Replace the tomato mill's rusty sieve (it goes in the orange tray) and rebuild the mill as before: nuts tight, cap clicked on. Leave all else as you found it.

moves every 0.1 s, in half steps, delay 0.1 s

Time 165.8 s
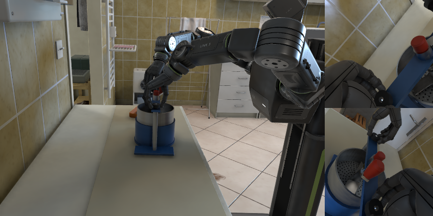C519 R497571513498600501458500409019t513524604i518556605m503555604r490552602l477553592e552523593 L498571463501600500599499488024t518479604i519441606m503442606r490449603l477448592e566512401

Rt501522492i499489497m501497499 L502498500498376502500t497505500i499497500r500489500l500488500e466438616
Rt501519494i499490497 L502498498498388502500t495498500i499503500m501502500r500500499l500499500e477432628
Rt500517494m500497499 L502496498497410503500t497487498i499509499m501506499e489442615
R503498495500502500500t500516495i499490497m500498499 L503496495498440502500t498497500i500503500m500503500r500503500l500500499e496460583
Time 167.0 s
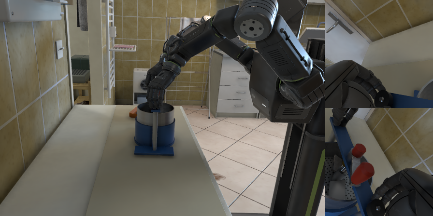C519 R497572513500600501413500450017t503526603i519554605m503557605r490552602l477553592e556509586 L498571463499600500568500573020t513476604i518443605m503444605r490448602l477446592e561498427

R498496500499590504500t518516496i498493498m500494498 Lt502474489i499515495m500506498
R500496500499562504500t517511498i497494499m500496499 Lt502477491i499513496m500504498
Rt515507499i497495499m500499500 Lt502479492i498512496
Rt512504499i498496499m500502500 Lt502481493i498512496m500505498
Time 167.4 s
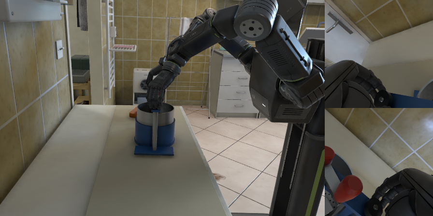C519 R497572514499600501400499502016t504526603i519556605m503553604r490552602l477553592e556502576 L498571464499600500568500573020t513476604i519443605m503444605r490448602l477446592e561498427

Rt511503500i499497499m500502500 Lt502482494
R503496493500502500500t508504500i500498499 Lt502480493
Rt507510498i500494498 Lt503476491i500515496
R503498495t507520494i500489497m501497499 Lt503474489i500515495m501506498
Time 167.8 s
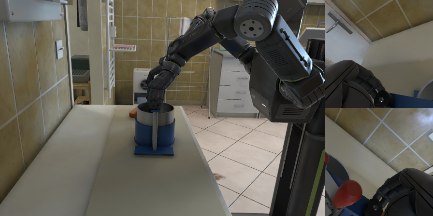C519 R497571514498600501400498508021t510522604i517557605m503555604r490552602l477553592e556502574 L498571464499600500568500573021t513477604i517443605m503444604r490448602l477446592e561498427

Rt508531487i500483495m501494498 Lt503472488i499517494
Rt506525491i500486496
R501498494500498500500t502508498i499495499m500499500
R501498494500490500500t500498500i499501500m499501500r500501500l500501500 Lt503473489
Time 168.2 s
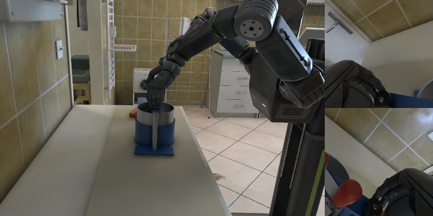C519 R497571514498600501400498509019t510524604i518557605m504554604r490552602l477553592e556502574 L498571464499600500568500573020t513476604i518443605m503444605r490448602l477446592e561498427

R501498494500456498500t500497500i499502500m499502500r500502500l500502500 Lt503474490i499516495
R503498495502420498500t501497500i500502500m500503500r500503500l500503500 Lt503475490i499515495
R503498497502392498500t501498500i500503500m500504500r500503500l500503500 Lt502477491i500514496m500505499
R502500500502382500500t501495500i500505500m500506500r500506500l500506500 Lt502478492i500513496m500504499
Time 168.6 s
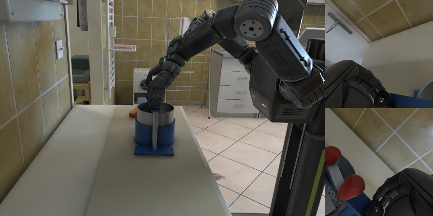C519 R497571513499600501402499481025t510520604i517559605m503557604r490554602l477556592e556504579 L498571464499600501568500573020t513477604i517443605m504444605r490448602l477446592e561498427

R502498500500378500500t501496500m500506500r500508500l500509500 Lt502479493
R500498500498380500500t502504500i500496500m500498501r500499500l500499500e481586551 Lt502481494i499511497
R500498500498400500500t502506500m500497501 Lt501482494m500503499
R502496500496424501500t501506500m500496500l500495500 Lt501483494i499510497
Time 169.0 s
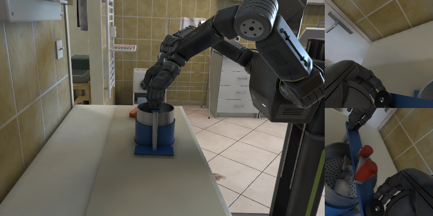C519 R497571513499600502436501424028t512519604i517560606m503561605r490559602l477560592e554516591 L498571463499600500568500573021t513477604i518443605m503444605r490448602l477446592e561498427

R503498497496454501500i500496500m500495500 L501498496500502500500t501482494
Rt501512497i500493498m501497499r500497500l500497500 L501498496500510500500t502478492i499513496m501505498
Rt502524491i500486496m501495498 L501498496500542500500t503473489i499516495m501506498
R502498498t503533485i500482493m501493497 L501498496500580500500t503471488e518524422
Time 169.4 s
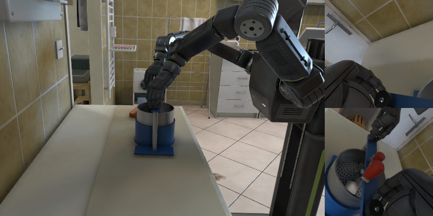C519 R497571513499600500458499409022t513523604i517557605m503557605r490554602l477556592e552524593 L498571463500600500570500571021t513477604i518444605m504444605r490448602l477446592e561498427

Rm500492497 L502498498500608500500t502469487i498518494m500508498r500502500l500502500e519554383
Rt503531486i499481493m500490497r500498500l500498500 L501498496500620500500t500470487m500507498
L501498496500624502500t497474489i499518494
Ri498483494 L502498498500622502500t492481493i501514496m501503499
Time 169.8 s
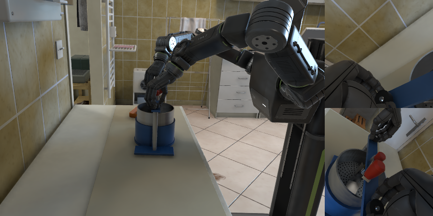C519 R497571513499600500458499409019t513524604i519555605m503557605r490552602l477554592e552524593 L498571463501600500598499521017t522474604i515443605m503446605r490449602l477448592e564504411

Rt502527488i498486495m501492497 L502498500501602504500t487487496i502511498m501501500
Rt502523492i498489497m500494498 L500498502501578504500t487491497i502510498m501499500
Rt501519494i499492498m500496499 L501498504501548504500t489494498i502509498m501498500
Rt501516495i499494498m500497499 Lt491496498i502508498m501497500
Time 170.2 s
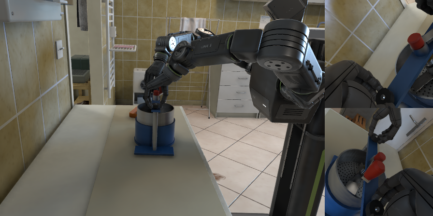C519 R497571513499600500458500409020t513523604i518555605m503556605r490551602l477553592e552524593 L498571462500600500595500468019t519476604i516441606m503447605r490450602l477448592e568513398

Rt501513497i499495499m501498500 Lt492496499i502507498
Rt500509498i499496499m501498499 Lt492491498i500509498m500502500
Rt500511497i499493498m500496498 Lt495481494i500512497m500505499
Rt501514496i499492498 Lt497471487i499518494m500509497
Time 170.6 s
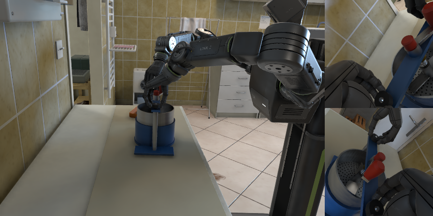C519 R497571513499600500458499409021t513523604i518556605m503557605r490551602l477553592e552524593 L498571463499600500592501461020t516477604i518443606m503444605r490450602l477448592e568515397

Rt501518494i499491497m500495498 L500500498500500498500t498485495i500509497m500504498
Rt502524491i499487496m501494498 L499500496500498498500t500501500i500499500m500499500
Rt502526490i499486496m501493498 L499500496500476498500t500503500m500498500r500499500l500499500
Rt503528488i499485495m500492497 L502500498500440500500t499503500i500498500m500497500r500498500l500498500
L502500500500406500500t499503500i500498500m500497500r500497500l500497500e474472547
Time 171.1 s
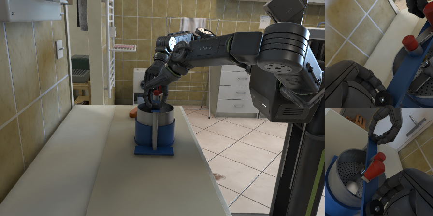C519 R497571513499600500458499409020t513524604i518555605m504557605r490551602l477553592e552524593 L498571463500600500594500465023t517478604i518442606m503443605r490450602l477448592e568514397

Rt502525491i499488496m500494498 L502498500500386500500t499503500i499497500m500497500r500496500l500496500
Rt501521493i499489497 L500498500500378502500t498505500i499496499m500496500r500491500l500491500e460456589
Rt501517495i499492498m501496499 L500498500500376502500i499497500r500490500l500490500e468438616
Rt500513496i499494498m501497499 L502498500498390502500t497494500i500505500m500505500r500501500l500501500e481430625
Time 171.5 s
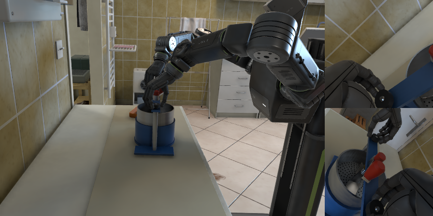C519 R497571513499600500458500409020t513523604i518555605m503556605r490551602l477553592e552524593 L498571463501600500598499522030t515482604i518438605m503439605r490444602l477442592e563509407

Rt500510497i499496498m501498499 L504496499498412502500t498494500i500504500m500505500l500504500e490440613
Rt500508498i499497499m500499500 L504496499498440502500i500506500m500505500r500505500l500504500
R500498498502504502500t500511497i499494499m500497499 Lt500495499i500503499m500501500r500503500l500504500e498480548
R500498498502526502500t501520493i499489497m500494498 L502498498t502482494i500510497m500503498r500502500
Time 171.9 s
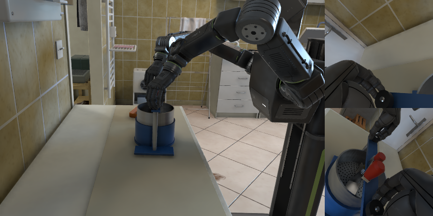C519 R497571513499600500458499409021t513523604i518556605m504557605r490551602l477553592e552524593 L498571463500600500572500569025t512479605i517441605m503443605r490444602l477442592e561499424

R500498498500562500500t503531487i499483495m500491497e518444488 Lt503470488i500516495m500506497
R500498498498596500500t503532486i499483494 Lt504468485i499517494m500507497
R500498500498614500500t505530487i499484495 Lt504468485i499519493m501506498r500502500l500501500
R498498500498622502500t508526490i499487496 L497498497500500500500i499520493m501506498l500502500
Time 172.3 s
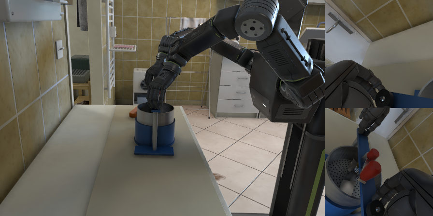C519 R498571513499600501435500424020t509524604i518555605m503557605r490551602l477553592e554517591 L498571463499600500568500573019t513475604i518442605m503446603r490446602l477445592e561498427

R498498500498624502500t511519494i499489497m501495498
R500498500499614504500t513513497i499492498m501496499e503440413 Lt503469486m500506499
R500496500499592504500t515509498i498494498m500497499 L500498498t503472488i499517495m500504499
R502496500499562504500t515506499i497495498 L500498498t502475490i499514496m500503499
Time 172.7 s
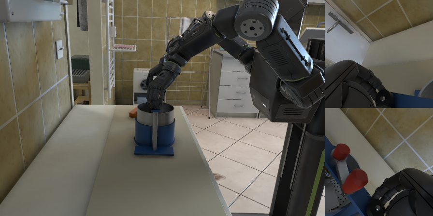C519 R497571513500600501402500481018t503526603i519556606m504558605r490551602l477553592e556504580 L498571463499600500568500573019t513476604i518443605m503447604r490448602l477447592e561498427

Rt513503500i498495498 Lt502481493i499511497m500501499
R503496493500514502500t511502501i499496499m500501500 Lt502486496i499509498m501501500
Rt510509498i499492498m500499500 Lt502489497i499508498m501500500
Rt508519494i500487496m500497499
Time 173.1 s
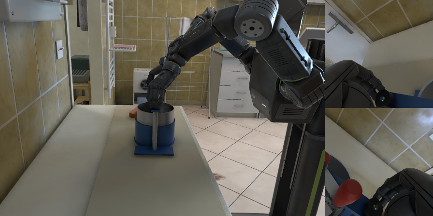C519 R497571513498600500400498508021t511523604i517558606m503556605r490551602l477553592e556501574 L498571463499600500568500574020t512476604i518442605m503446604r490448602l477447592e561498427

Rt508530488i500482494m500493498
Rt506524491i500486496m500495498 Lt502482494i500511497m500502499
R501498496500498500500t502508498i499495499m500499499 Lt503473489i500516495m500505498
R501498496500490498500t500498500i499501500m500501500r500501500l500501500 Lt504469487i500518494m500506498
R501500496502458498500t500497500i499502500m500502500r500502500l500502500 Lt504468485i499519493m500506498
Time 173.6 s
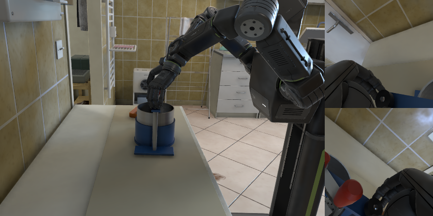C519 R497571513498600501400498508019t511524604i518557606m503555604r490551602l477553592e556501574 L498571463499600500568500573020t513476604i518443605m503446604r490448602l477447592e561498427

R501500496502420498500t501497500i500502500m500503500r500503500l500503500e502532563 Lt504469486
R502500498502394500500t501497500i500502500m500503500r500503500l500503500 Lt503473489i499516495m501504499
R502498500500382500500t501495500i500504500m500505500r500506500l500506500 Lt502477491i500513496m501503499
R502498500500378500500m501505500r500509500l500509500 Lt502482494i500511497m500502500
